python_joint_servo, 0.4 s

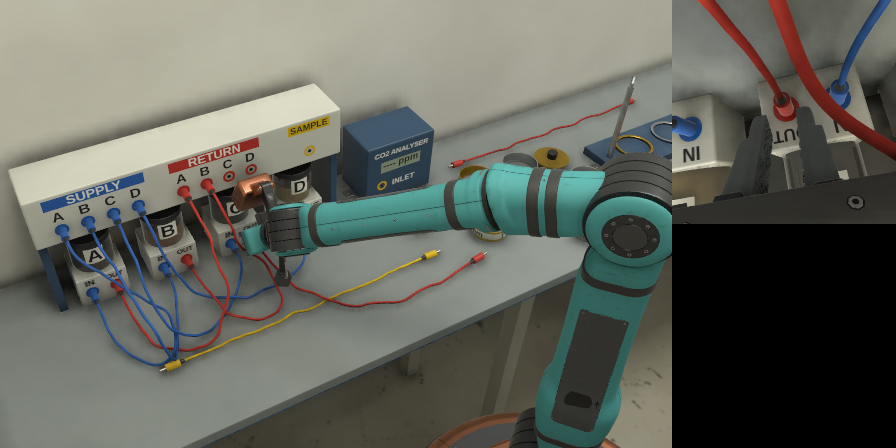R joints -45 -4 123 -55 33 78, 582 381 62, 73 10 -68, -13 99 0, 20. Camera -466 633 1056, 69 -27 -67, -36 -93 1
arm.servo_j([-0.787, -0.074, 2.141, -0.959, 0.582, 1.353])
arm.gripper.move(0.020)

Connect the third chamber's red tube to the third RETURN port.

arm.servo_j([-0.824, -0.161, 2.060, -0.801, 0.715, 1.173])
